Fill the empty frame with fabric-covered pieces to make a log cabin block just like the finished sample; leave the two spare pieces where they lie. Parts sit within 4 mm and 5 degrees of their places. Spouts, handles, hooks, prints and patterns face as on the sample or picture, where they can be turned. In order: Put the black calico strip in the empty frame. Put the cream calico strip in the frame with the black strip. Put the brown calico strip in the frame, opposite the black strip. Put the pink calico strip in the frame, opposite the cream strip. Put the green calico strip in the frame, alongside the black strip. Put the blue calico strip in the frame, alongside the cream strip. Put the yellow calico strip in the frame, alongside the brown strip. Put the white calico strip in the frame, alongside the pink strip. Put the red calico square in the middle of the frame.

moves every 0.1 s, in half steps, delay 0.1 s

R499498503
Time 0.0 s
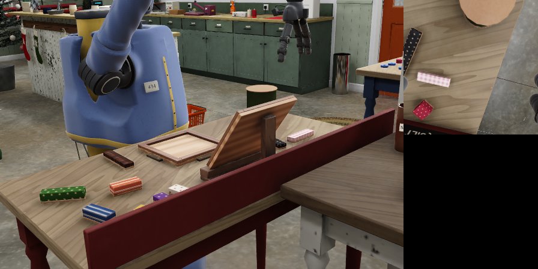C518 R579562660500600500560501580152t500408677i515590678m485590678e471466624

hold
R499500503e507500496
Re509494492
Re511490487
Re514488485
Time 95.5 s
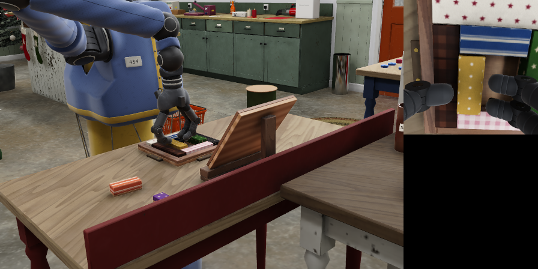C518 R474618595501600501576499565037t500469659i515529661m485529661e375494567

R552456520e547472512
R578476530e579480511
R592492534500498500500e594490509
R595498534e597498510
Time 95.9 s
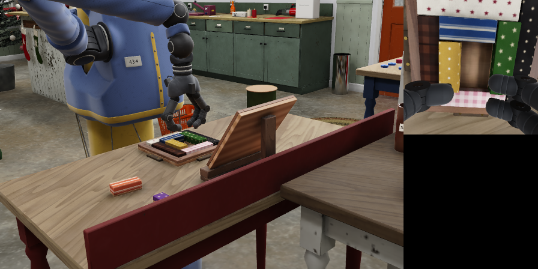C518 R485608599500600501575499566037t500469659i515529661m485529661e385488570

R593496535500498500500e594500514
R590496535e595502518
R592498534499498498500e590504518
R592498534e589506521
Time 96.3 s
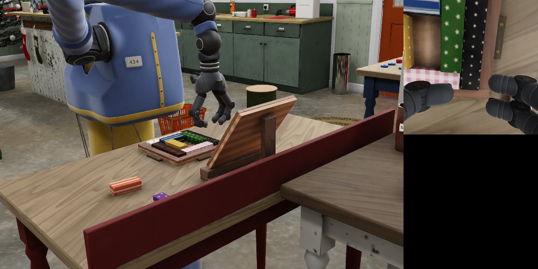C518 R505608606499600501574500567037t500469659i515529661m485529661e407487574

R584502531499498498500
R572504527
R552510520499498498500
R532512514
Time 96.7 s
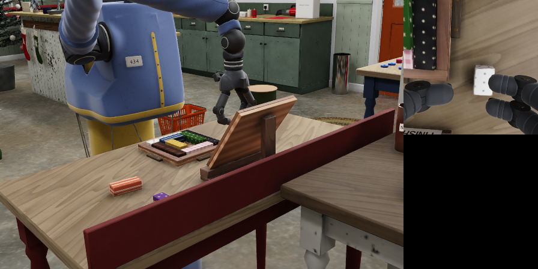C518 R523609612499600500573500568037t500469659i515529661m485529661e425488578

R514508508
R505502504
hold
hold
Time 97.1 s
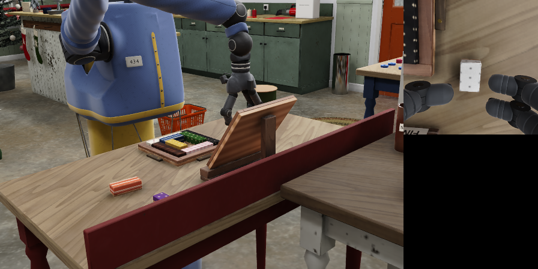C518 R528611614500600500573500568037t500469659i515529661m485529661e430490579

R502514503
R502530503e512516497
R501540502498498501500e514522496
R501538502i500500499e512526493
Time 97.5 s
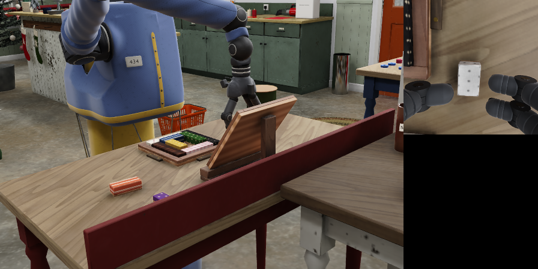C518 R528616614500600500573500568037t500469659i515529661m485529661e431491579

R499530503e507524491
R499518503
R499508503
hold
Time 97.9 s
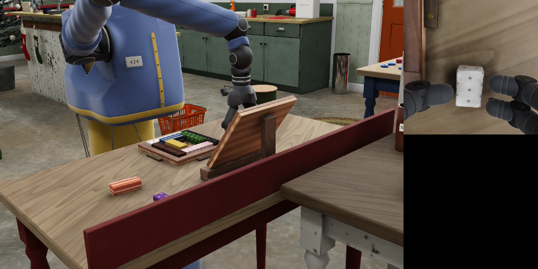C518 R528622614500600500572501569037t500469658i515528660m485529661e433495578

hold
Rt500505500i500495500m500494499
hold
hold
Rt500503500i500495500m500495500
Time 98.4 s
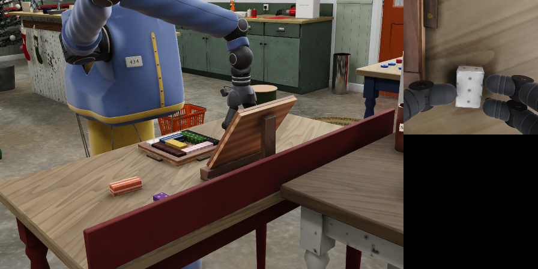C518 R528622614500600500572500569030t500473658i515525660m485525660e433495578

Ri500495500m500495500
Rt500503500
Rt500499500i500500501m500499500
R499500503t500502498i500498499m500498499
Rt500506496i500495497m500495497
hold
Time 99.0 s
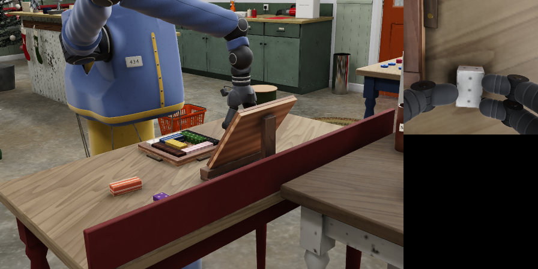C518 R528622614500600500572500569024t500475659i515521660m485521660e433495578

Rt500509497i500494498m500493498
Rt500509496i500493497
Rm500492497
Rt500510496i500492497
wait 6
R502494503
R502484503
R499470503500492500500
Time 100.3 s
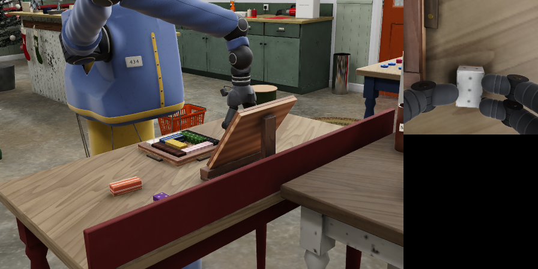C518 R528622614500600500572501569024t500475659i515521660m485521660e433495578

R499458503501480502500
R497452502501472502500
R494454501501466502500e489466513
R484462496502464503500e483466510
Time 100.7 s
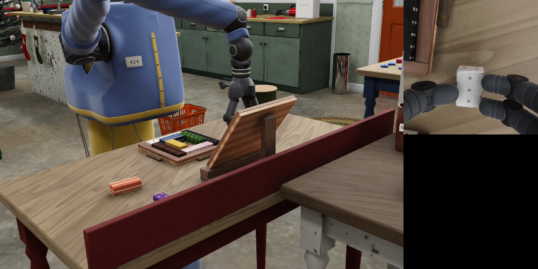C518 R528614614499600500563500578023t500475660i515521660m485521660e431490580

R477468493502464503500e478472506
R468480489502464503500e475480501
R462488488500464504500
R459494490500464504500
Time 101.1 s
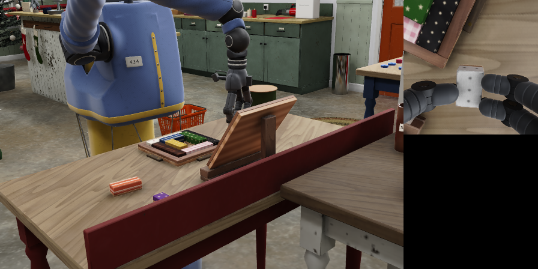C518 R523608612497600501540500592023t500475660i515521660m485521660e426483582

R461496489500464504500
R461498489500464504500
R461498489500464504500
R461498489499464503500e475484501
